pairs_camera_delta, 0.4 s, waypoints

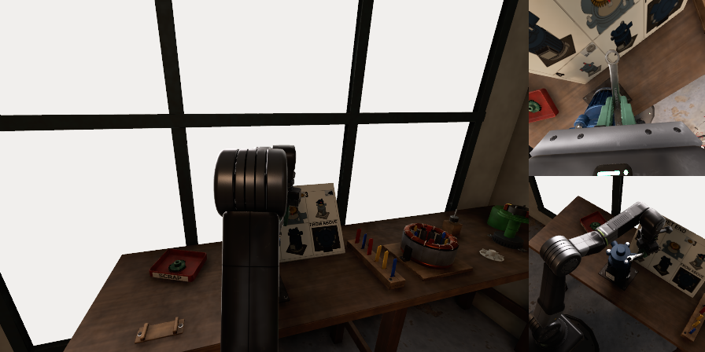R 61 155 741, 0 95 30, 95 10 -31, 12. Base. Camera 1350, 0 -95 -30

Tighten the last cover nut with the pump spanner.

position x=-1 y=+4 z=-10 grip=-12 | base forward=+0 left=+0 turn_left=+0.0
